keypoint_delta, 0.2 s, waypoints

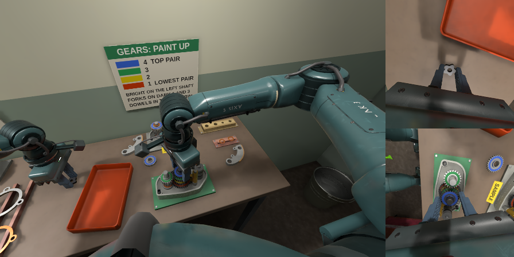R -35 405 252, -1 100 0, -60 0 80, 44. L -398 481 264, 0 100 0, 18 0 -98, 27. Base. Camera 495, 0 69 72, 100 0 0

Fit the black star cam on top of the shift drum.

R500487501500499499502499500 L501486500497499526506499474
